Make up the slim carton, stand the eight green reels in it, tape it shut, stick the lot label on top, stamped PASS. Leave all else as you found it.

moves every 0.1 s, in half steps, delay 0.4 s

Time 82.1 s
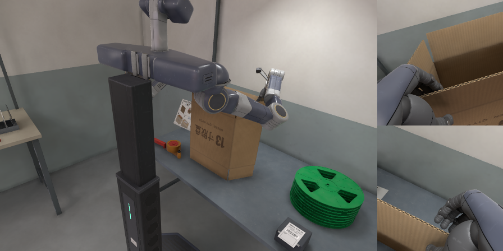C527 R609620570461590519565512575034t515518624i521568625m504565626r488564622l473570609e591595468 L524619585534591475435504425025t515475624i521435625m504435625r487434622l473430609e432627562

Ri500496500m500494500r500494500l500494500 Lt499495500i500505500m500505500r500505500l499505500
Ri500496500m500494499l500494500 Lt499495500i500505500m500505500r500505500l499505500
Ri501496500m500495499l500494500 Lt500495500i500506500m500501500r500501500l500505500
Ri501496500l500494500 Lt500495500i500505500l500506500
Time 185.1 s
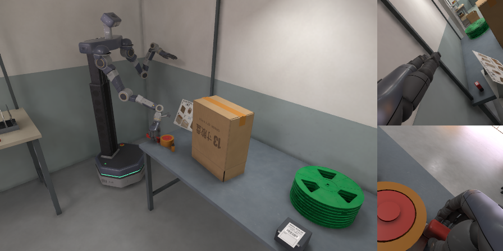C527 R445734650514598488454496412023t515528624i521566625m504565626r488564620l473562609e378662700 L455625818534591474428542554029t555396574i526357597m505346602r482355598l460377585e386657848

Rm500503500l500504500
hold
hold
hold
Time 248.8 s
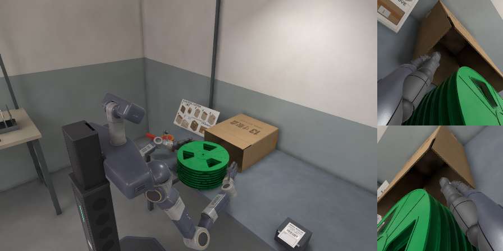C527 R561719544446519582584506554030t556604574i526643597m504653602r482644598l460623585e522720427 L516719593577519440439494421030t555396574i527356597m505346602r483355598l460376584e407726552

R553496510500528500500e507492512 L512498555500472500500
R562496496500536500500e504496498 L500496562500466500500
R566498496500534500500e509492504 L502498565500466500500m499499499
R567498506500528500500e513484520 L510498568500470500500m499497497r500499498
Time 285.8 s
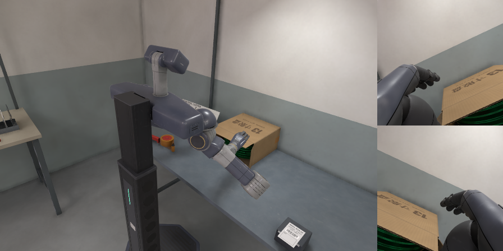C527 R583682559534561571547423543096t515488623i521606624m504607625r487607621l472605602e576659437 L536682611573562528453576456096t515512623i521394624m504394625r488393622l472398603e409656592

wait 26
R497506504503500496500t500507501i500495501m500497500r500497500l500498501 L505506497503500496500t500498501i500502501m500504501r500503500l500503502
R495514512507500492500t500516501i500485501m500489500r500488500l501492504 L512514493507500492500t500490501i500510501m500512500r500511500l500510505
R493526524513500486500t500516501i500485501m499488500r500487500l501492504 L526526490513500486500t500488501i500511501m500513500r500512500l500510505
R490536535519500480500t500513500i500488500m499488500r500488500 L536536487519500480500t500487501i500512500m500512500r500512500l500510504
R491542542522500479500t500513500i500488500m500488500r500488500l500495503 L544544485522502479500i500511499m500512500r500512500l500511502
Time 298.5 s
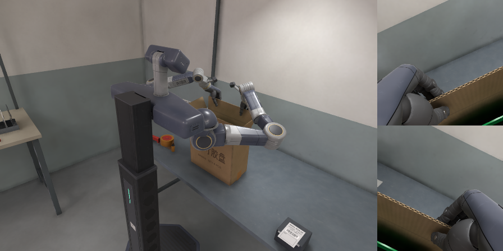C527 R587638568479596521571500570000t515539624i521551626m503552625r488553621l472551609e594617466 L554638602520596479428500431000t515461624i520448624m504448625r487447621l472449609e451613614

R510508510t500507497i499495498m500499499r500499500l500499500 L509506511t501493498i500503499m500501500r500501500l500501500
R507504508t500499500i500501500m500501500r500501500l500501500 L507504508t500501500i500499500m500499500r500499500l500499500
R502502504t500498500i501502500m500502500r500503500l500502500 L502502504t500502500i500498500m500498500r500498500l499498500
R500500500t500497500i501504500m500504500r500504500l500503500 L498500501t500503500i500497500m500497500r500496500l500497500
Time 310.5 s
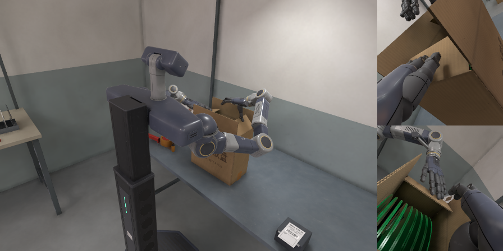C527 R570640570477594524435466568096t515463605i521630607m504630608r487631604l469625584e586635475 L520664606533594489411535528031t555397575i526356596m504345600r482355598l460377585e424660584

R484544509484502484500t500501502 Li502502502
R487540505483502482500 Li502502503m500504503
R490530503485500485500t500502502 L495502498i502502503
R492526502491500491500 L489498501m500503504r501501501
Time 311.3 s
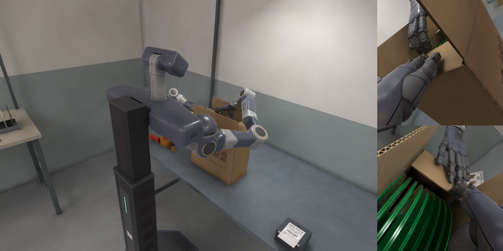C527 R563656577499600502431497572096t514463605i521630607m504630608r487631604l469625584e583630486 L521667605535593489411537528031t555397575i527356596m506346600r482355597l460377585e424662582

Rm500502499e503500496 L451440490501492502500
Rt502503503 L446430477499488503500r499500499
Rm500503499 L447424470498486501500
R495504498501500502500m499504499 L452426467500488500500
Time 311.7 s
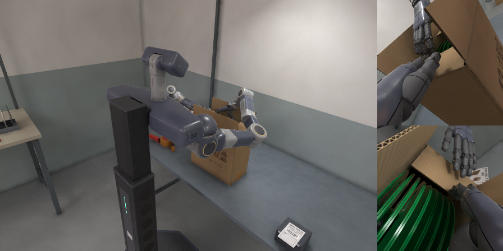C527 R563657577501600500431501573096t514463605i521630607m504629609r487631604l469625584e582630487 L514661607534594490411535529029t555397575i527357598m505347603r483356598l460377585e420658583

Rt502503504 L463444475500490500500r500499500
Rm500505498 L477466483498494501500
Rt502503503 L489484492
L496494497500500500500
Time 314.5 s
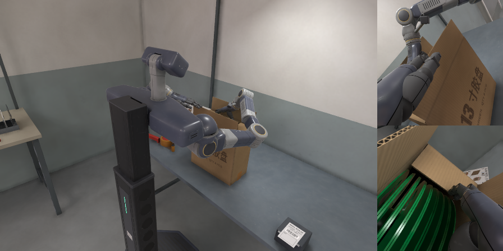C527 R563658576501600500431501573096t515464606i521630607m504630608r487631604l469625584e582629487 L500640563527596497404528510029t555397575i527357597m505347602r482355597l460377585e404650579

L536514537501500497500
Rm499510494 L537518539501500497500r498501500
Rt502500501 L537528539r496501500e519510506
Rm500511494 L535536535499498498500r495500499e516512500
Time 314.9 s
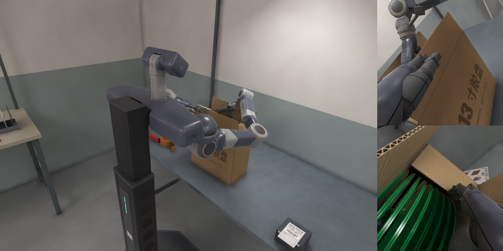C527 R563658576501600500431501573096t515464606i521630607m504630609r487631604l469625584e582629487 L506646568528596497405528510029t555397575i527357597m505347602r484355597l460376584e408655579

Rt502500501 L528544530
Rt502501500 L522548524498498501500r494501501l499501501
L516544516r494501502
L509534511r493502502
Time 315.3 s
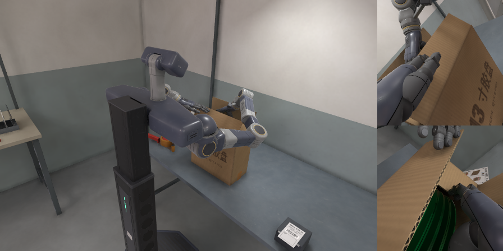C527 R563658576501600500431501573096t515464607i521630607m504629609r487631604l469625584e582629487 L514651575531595497406531511029t555397575i527357597m505347602r486355596l460376584e412658579

Rt501500500m500511493 L501522506r493502502
L499512503497500504500m500501502r494504504l501502502
Rm500512493 Lr494503503
L497504504m500502503r495503504
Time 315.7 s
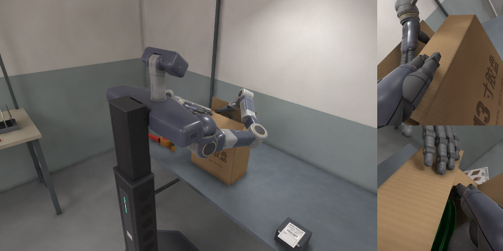C527 R563658576501600500431500573096t516464606i521630607m504630609r487631604l469625584e582629487 L518659579533594497406533511030t555397575i527357597m505346601r484353594l459376584e414662577

Rt500500499 Lm500503503
R492494502 Lr496504505
R492484502
R494466501t500499500 Lr496506506
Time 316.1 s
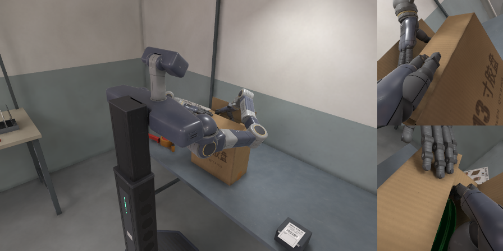C527 R563658576501600500431501573096t516464606i521630607m504630608r487631604l469625584e582629487 L518660579533594497406533511030t555397575i527357597m504345601r482353594l460377585e414664575

R494446501t500499500
R498436496500506500500t499506507i500490508m500491508r500492507l502494507 L497508504
R508436486501516502500t499512510i500486510m500479515r500488510l502491510 L497512504r497506506l500499500
R516438475503524501500i500486510m500480513r500488510l502491509 L499516503r497506507
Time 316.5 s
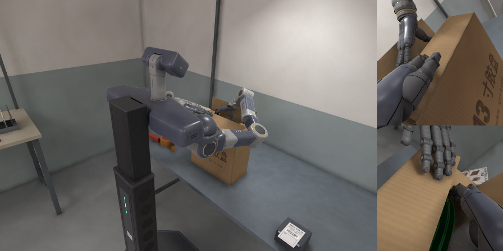C527 R563655576500600500431500573096t516464606i521630607m504634606r487631604l469625584e583628487 L518660579533594497406533511030t555397575i527357597m504346601r482353595l460378586e414664575

R519442469503530501500t500509506i500487509m500484510r500488509l501489509e521476463 L499520503497496504500m500503503r497507507
R519444469504534503500t500506503i500489507m500487508r500488508l500489509e523470458 L499522503r497507508
R519446469502536504500t500504502i500487506m500488507r500487506l500490508e521472459 L497522504m500503504
R520454475502538504500t500504502i500486504m500487504r500486503l500490507 L497520504m500504504r498507508
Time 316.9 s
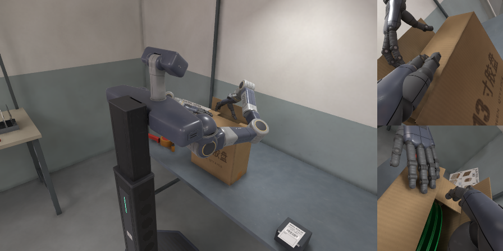C527 R564641574500600501439499580096t515473614i521618617m504622616r488620613l471617593e584622485 L518661579533594497406533512030t555397575i527357597m504346601r482353595l460377585e414665575

R523464487503542505500t500504503i500489502m500488502r500487501l501490506 L497516504499498503500m500504505r499508508
R523476501504544507500t500507504m500489500r500488500 L497512504m500505505
R525486512503548510500t500508504i500496500m500490500r500495500 L496508502r499507507
R526496518503550510500t500512504i500496500m500495500r500496500l500496502 L496506500498498505500m499504505
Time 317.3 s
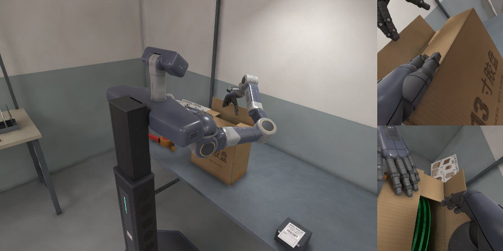C527 R568630568499600504463496593096t515480618i521602625m504606625r488604622l472604603e589616476 L519665580534594497407534511030t555397575i527357597m504345600r481354596l460377586e414667572

R525498520503550510500t500512502i500496500m500496500e501484497 Lm499504505r500506506
R524496519504550511500t500509501e500480496
R524496519504552511500t500506500 Lr500505506
R524498519504552511500t500505500
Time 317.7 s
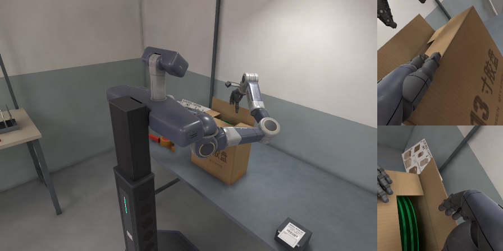C527 R573626569494600507494493600093t515487623i521595626m504594625r488594622l473596607e590614473 L519666580535594497407535511030t555397575i527357597m505346601r481356598l460377586e414668571

R525496520503550510500t500505501i500498500m500498500 L496504502r501505505
R520506516503544510500t500503500i500499500m500500501 Lr501504505
R514518513504534507500t500501500i500501500m500500501 Lr501505505
R510534506502522504500i500501500m500501500 Lr500504504
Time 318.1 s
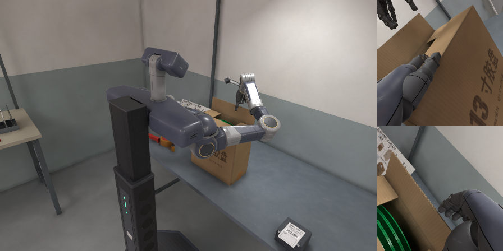C527 R580626575489598514538491592077t515499624i521592626m504592625r488592622l473593608e589610473 L519666580534594497407534511030t555397575i527357596m505346602r481356599l460377586e414668572

R503546501e504518498 Lr500503503
R491546491e507518487 Lm498505505r500504504
R479534478 Lr501504503
R468522467502500499500
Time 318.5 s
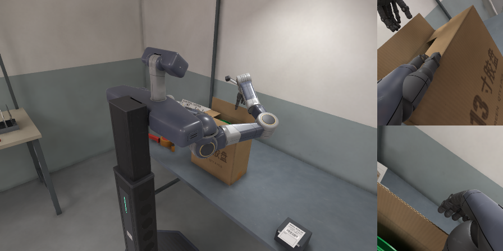C527 R583630578488598519561492579074t515502624i521592626m504592626r488592622l473593608e589611475 L519666580534594497407534511030t555397575i527357596m505346602r482356599l460377586e414668572

R460514460504500498500 Lr501503503
R456516458505500497500 L496504500
R456526458504500498500e507514471
R459540463496500502500i500496500m500498500
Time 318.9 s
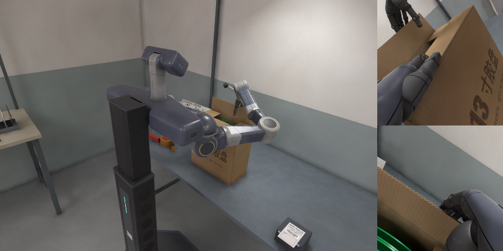C527 R580638574488597519562492578075t515502624i521592626m504592625r488592622l473593608e590614471 L519666580534594497407534510030t555397575i527357596m505347602r482357598l460377586e414668571

R465554469487500509500i500493501m500495500r500498500 Li499501501m497505505
R474556478482498512500i500492501m500493501 L496502500i500500501
R484550488482498512500i500493501m500493501r500496500 L496498500
R493528495i500495500m500492501 L495482498r501502503
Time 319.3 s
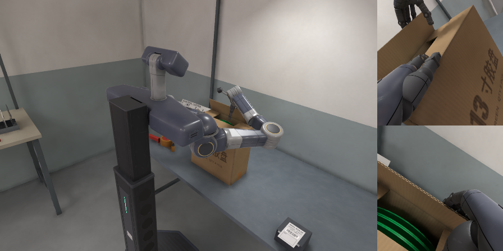C527 R573641567491597523562487578080t515502624i521597625m504596625r488595621l473594607e592616466 L519666580534594497407534510030t555397575i527357596m505346602r482356598l460377586e414668571

R500496500496500505500i499500500m500492501 L491462496m499505505
R501464502502500499500i500503500r500499501e501476502 L489440492500500504500m499505505r501502502e499452544
R501438502505500497500m499492501r500501500e499464503 L487420489i500500499m499504505e501436556
R501422502505500497500r500501500e497460506 L487408489499498503500r499502501e506430556
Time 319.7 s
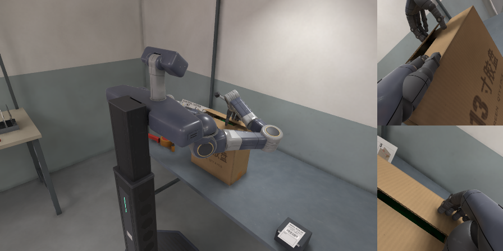C527 R568648564486598515562497578074t515502624i521589625m504595624r488592621l473593608e592620465 L519664580534594497406534510029t555397575i527357597m503347602r482356598l460377586e414667572

R504414503505500497500e495460512 L490406490499500503500m501496496r499499499
R506426503m500501500e494462510 L492420490m502495494r499497497
R504450503502498499500m500504500e495474507 L496446493
R502472499m501505500e497488506 L498470496
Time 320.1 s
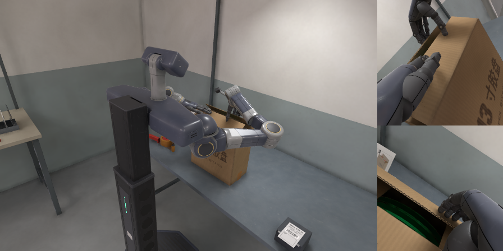C527 R569637565488597519562493578072t515502624i521591625m504587626r488591621l473593608e591613466 L516648578532595497406532510027t555397575i527357597m502352608r483358601l460377586e414655583

R501488497501500497500
L498498496
hold
hold
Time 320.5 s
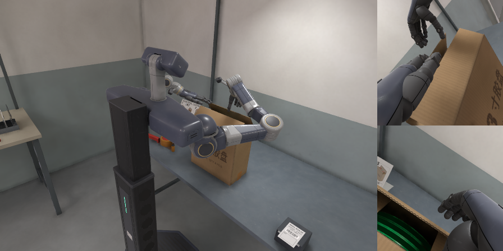C527 R570625566489597520561491578074t515502624i521591625m504590626r488592621l473593608e590607467 L515636577531595497406531510029t555397575i527357596m504347602r482356598l460377586e416645589

Ri500501500
Rt500496500i500505500m500503500r500501500
Rt500491500i500509500m500508500r500505501l500502499
Rt500488499i500508500m500512500r500508500l499506497
Rt500490499i500508499m500512500r500510500l499509495
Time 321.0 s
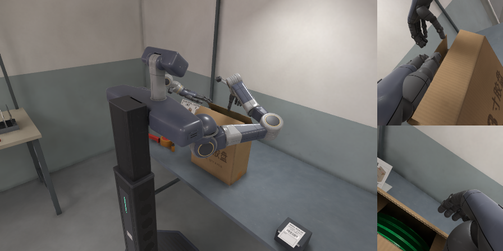C527 R570625566490597520561490578074t515502624i521591625m504591626r488592621l473593608e590607467 L515635577531595496406531510029t555397575i527357596m504347602r482356598l460377586e416645589

Ri500506499r500508500l499509495
Rr500507500l499509496
hold
hold
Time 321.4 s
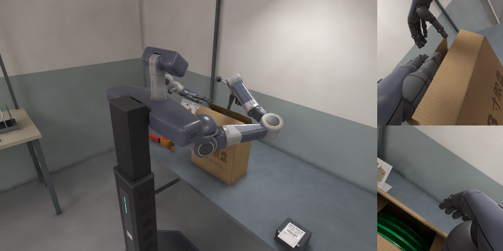C527 R570625566490597521561490578096t515490624i521602625m504603626r488599622l473596607e590607467 L515635577531595496406531510029t555397575i527357596m504347602r482356598l460377586e416645589

B499502499
B498509495
B497520491
B495530486
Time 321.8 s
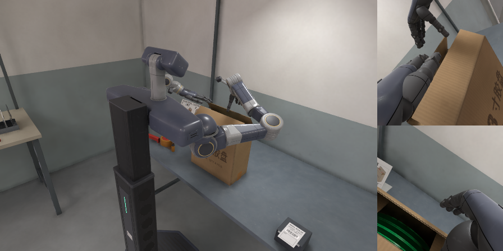C527 R570625566490597521561490578096t515488623i521604625m504606626r488606622l472604602e590607467 L515635577531595496406531510029t555397575i527357596m504347602r482356598l460377586e416645589

R489498506500500500500 B493539482
B492547478
B491553475
B490558472
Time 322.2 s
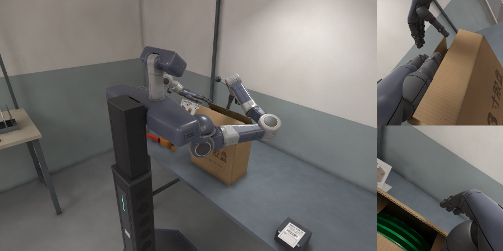C527 R569625566490597521563490577096t515488623i521604625m504606626r488606622l472605602e587607468 L514635579530595496406531512029t555397575i527357596m504347602r482356598l460377586e414645592

B490561471
B490563471
B490562471
B491560471
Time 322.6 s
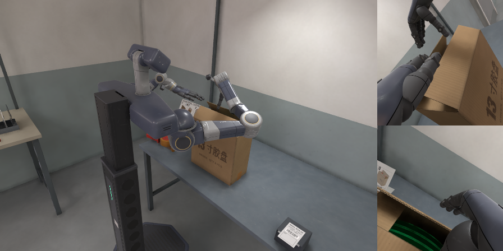C527 R555625574492597522569490572096t515488623i521604625m504606626r488606622l472605602e565607474 L501635591530595493407531520029t555397575i527357596m504347602r482356598l460377586e404645613

B491556473
B492551476
B493545479
B494537482
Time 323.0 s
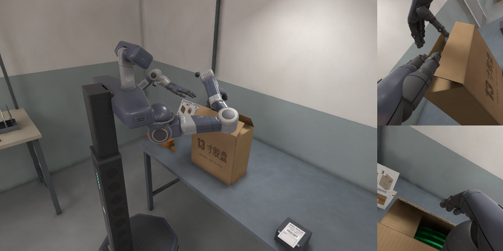C527 R541625583494597522575490565096t515488623i521604625m504606626r488606622l472605602e543607482 L489635605530595491409531528029t555397575i527357596m504347602r482356598l460377586e395645635

B495527487
B496517492
B498508496
B498506497
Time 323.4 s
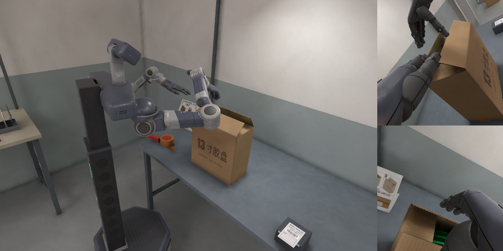C527 R532625591495597523579490560096t515488623i521604625m504606626r488606622l472605602e527607490 L482636616529595488411531534029t555397575i527357596m504347602r482356598l460377586e390645652

B494512493
B489523487
B484533482
B480542478
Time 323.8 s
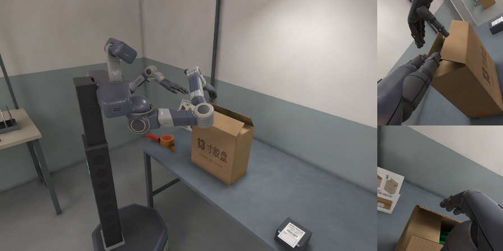C527 R530625592496597523580490559096t515488623i521604625m504606626r488606622l472605602e523607491 L480635618529595488412531535029t555397575i527357596m504347602r482356598l460377586e389645656

B477549474
B476554471
B475558469
B474559468
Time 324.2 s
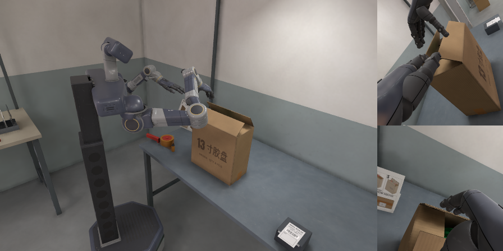C527 R523625593496597523583490555096t515488623i521604625m504606626r488606622l472605602e514607493 L475635622528595487413531539029t555397575i527357596m504347602r482356598l460377586e385645663

B473559468
B474557469
B475554471
B478548474
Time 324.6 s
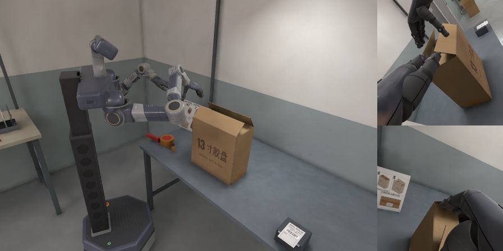C527 R507625599499597523588490547096t515488623i521604625m504606626r488606622l472605602e490607500 L462635632527595485417531547029t555397575i527357596m504347602r482356598l460377586e376645680

B481542478
B485533482
B489524487
B493514492
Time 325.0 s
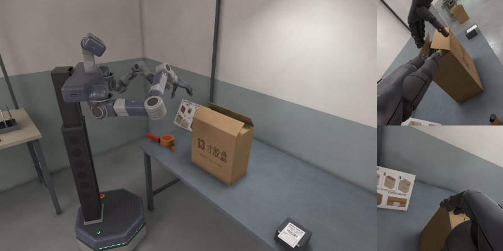C527 R490624608501597523592490538096t515488623i521604625m504606626r488606622l472605602e460607512 L448635646525595482423531555029t555397575i527357596m504347602r482356598l460377586e368645704

B497507496
B497510495
B495523488
B491537481
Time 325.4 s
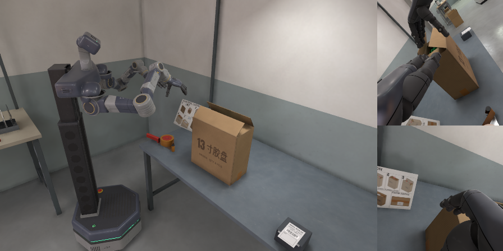C527 R484625612502597523593490534096t515488623i521604625m504606626r488606622l472605602e449607517 L443636651524595480425531558029t555397575i527357596m504347602r482356598l460377586e365645713

B488548476
B487553475
B488551475
B489544477
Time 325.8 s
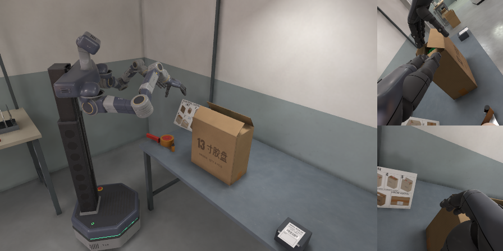C527 R483625612502597524594490532096t515488623i521604625m504606626r488606622l472605602e446607520 L443635652524595481427530561029t555397575i527357596m504347602r482356598l460377586e365645717

B492534482
B495521489
B498508496
B499504498
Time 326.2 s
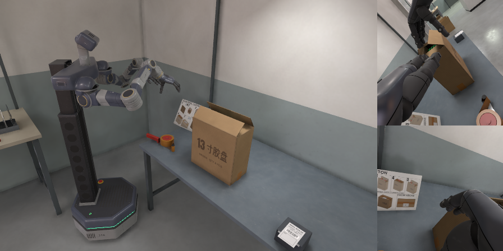C527 R472624628505597522597490524096t515488623i521604625m504606626r488606622l472605602e428607536 L436636671522595478432532566029t555397575i527357596m504347602r482356598l460377586e366645740

R497498495 B499509495
B498517491
B497525489
B495532486
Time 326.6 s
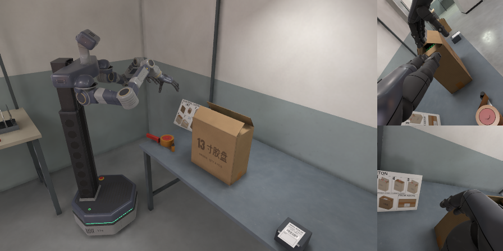C527 R471625629505597523597490522096t515488623i521604625m504606626r488606622l472605602e424607540 L436636673522595478433531568029t555397575i527357596m504347602r482356598l460377586e367644745

B495537483
B495542480
B494547478
B493551475
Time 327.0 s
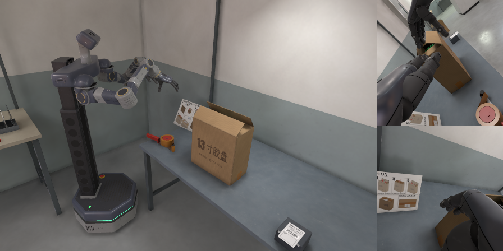C527 R469625634506597523598490518096t515488623i521604625m504606626r488606622l472605602e419607547 L435635679521595477436531570029t555397575i527357596m504347602r482356598l460377586e368645754

B493555474
B493559472
B493562471
B493564469
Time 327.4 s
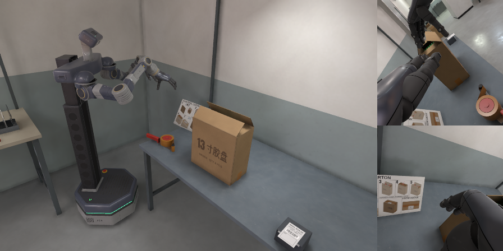C527 R466625645507597522599490512096t515488623i521604625m504606626r488606622l472605602e410607562 L435635692519595476441531574029t555397575i527357596m504347602r482356598l460377586e373645771

B492566469
B492567468
B492567468
B493566469
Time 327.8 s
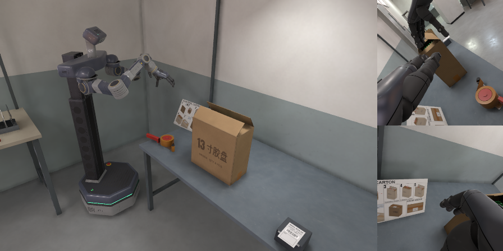C527 R462625660509597521599490503096t515488623i521604625m504606626r488606622l472605602e399607582 L436635710517595474447531579029t555397575i527357596m504347602r482356598l460377586e382645794

B492565470
B492564470
B493561470
B494558472
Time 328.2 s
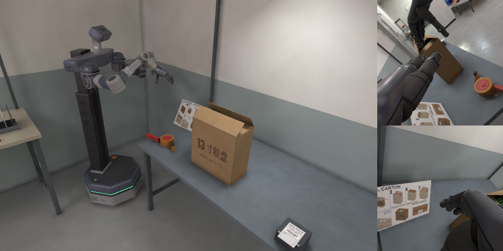C527 R460625677511597520599490493096t515488623i521604625m504606626r488606622l472605602e390607605 L439635729514595472455531584029t555397575i527357596m504347602r482356598l460377586e393645818

B493554474
B493550476
B494546479
B495541481
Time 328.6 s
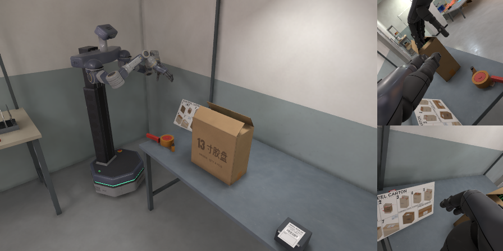C527 R459625693513597519598490484096t515488623i521604625m504606626r488606622l472605602e383607627 L443635746512595471463531588029t555397575i527357596m504347602r482356598l460377586e405645838

B496534483
B497528486
B497522490
B497516493
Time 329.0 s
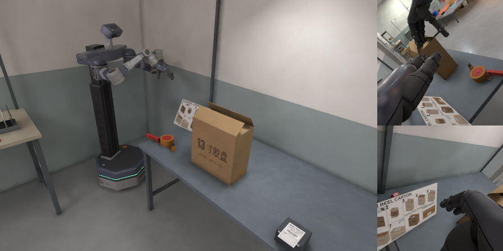C527 R460625704514597518597490478096t515488623i521604625m504606626r488606622l472605602e379607644 L447635759510595470469531590029t555397575i527357596m504347602r482356598l460377586e416645853

B498509496
hold
hold
hold
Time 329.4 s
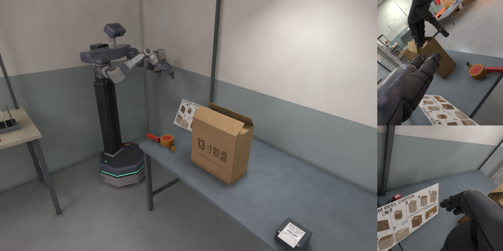C527 R461625710515597518596490474096t515488623i521604625m504606626r488606622l472605602e378607652 L450636765509595470472531591029t555397575i527357596m504347602r482356598l460377586e422645860

hold
hold
hold
hold
